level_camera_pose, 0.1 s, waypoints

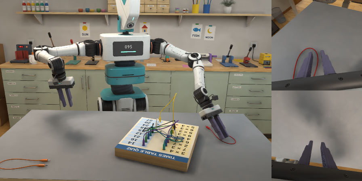R -383 508 1331, 10 96 24, -99 8 11, 27. L 471 626 1183, 41 74 -54, -79 0 -61, 27. Base. Camera 660, 0 30 95, 100 -1 0
R404627583510596524401508511027 L618657546541574446421500439027 B500500500

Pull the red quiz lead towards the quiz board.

L618661545541573446420500439027 B500500499
